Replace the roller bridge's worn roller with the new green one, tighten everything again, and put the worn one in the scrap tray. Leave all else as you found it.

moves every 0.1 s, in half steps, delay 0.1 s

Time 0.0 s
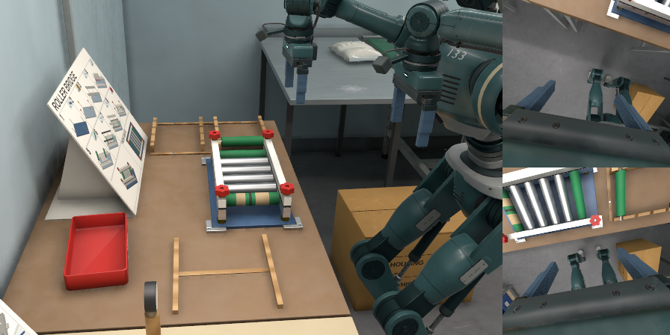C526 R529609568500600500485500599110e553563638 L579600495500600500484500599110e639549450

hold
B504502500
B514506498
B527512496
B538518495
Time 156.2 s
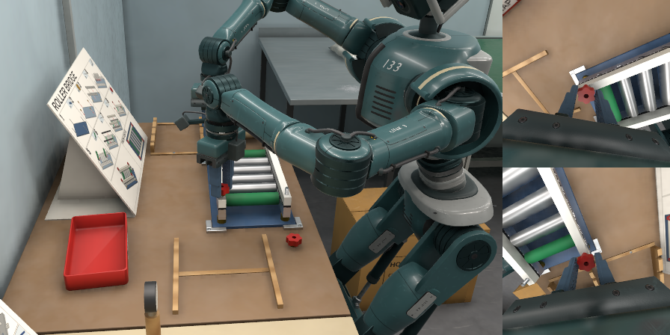C526 R481639572500600500400500497040e519559630 L488638499500600500542500591039e537593442

R500500500500408500500 L500500500500406500500
R500500500500400500500 L500500500500398500500
R500500500500398500500 L500500500500396500500
R500502502500398500500e498510506 L500500500500396500500
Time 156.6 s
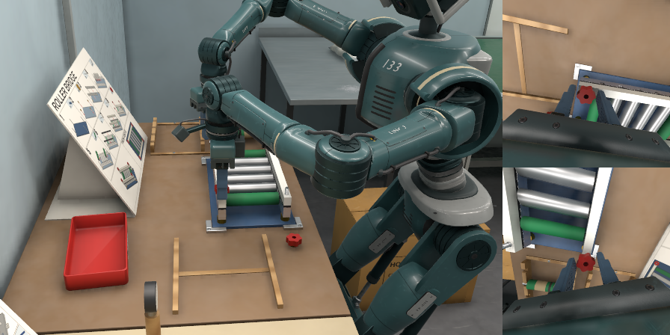C526 R481640572500600500419500441039e519562632 L488638499500600500483500599039e538593442

R500500500500398502500 L500500500500396500500
R500500500500398502500 L500500500500396500500
R500500500500398500500 L500500500500398500500
R500500500500398500500 L500500500500398500500
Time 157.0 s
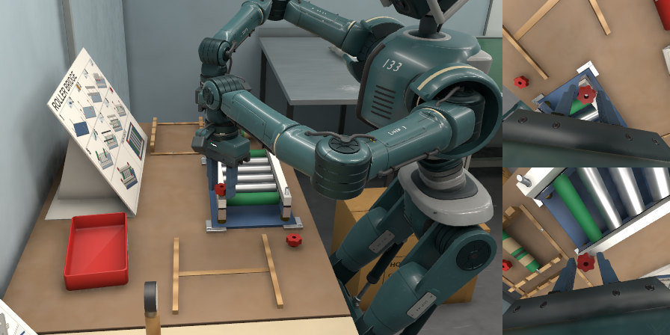C526 R481640572500600500483500401039e518565634 L488638499500600500418500557039e537594443

R500502500500398500500 L500502500500396500500
R500500500500398500500e498508502 L500502500500396500500
R500500500500400500500 L500500500500398500500
R500500500500398502500 L500498500500398500500
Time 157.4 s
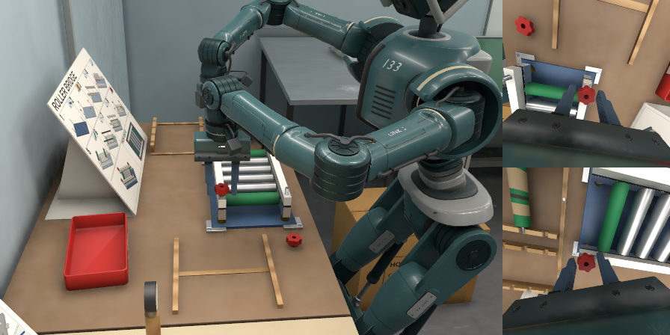C526 R481640572500600500558500418039e518568635 L488638499500600500402500482039e537594443

R500502500500398502500 L500500500500396500500
R500500500500398500500 L500500500500396500500
R500500500500398500500e500506502 L500500500500396500500
R500500500500398500500 L500500500500396500500e500500500
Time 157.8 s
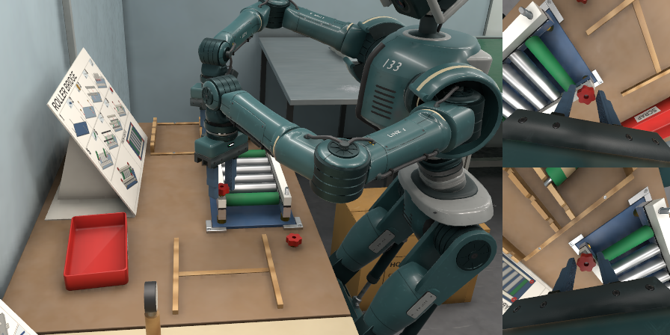C526 R481640572500600500600500492039e517571636 L488638499500600500452500413039e537596443

R500500500500398500500 L500500500500396500500
R500500500500398500500 L500500500500398500500
R500502500500398500500 L500502500500398500500
R500500500500398502500 L500500500500396500500
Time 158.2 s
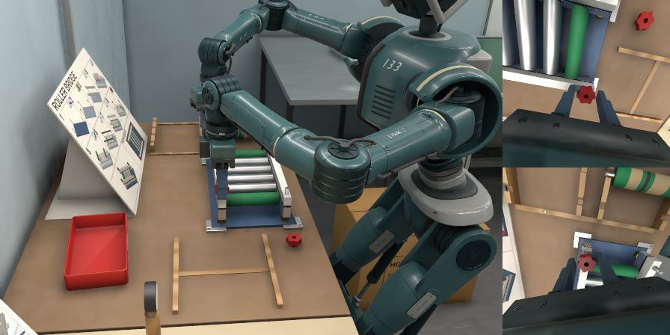C526 R481640572500600500583500556039e517573636 L488638499500600500518500402039e537596443

R500500502500398502500e500504502 L500500500500396500500
R500500500500400500500 L500500502500398500500
R500500500500400500500 L500500500500398498500
R500500500500398500500 L500500500500396498500
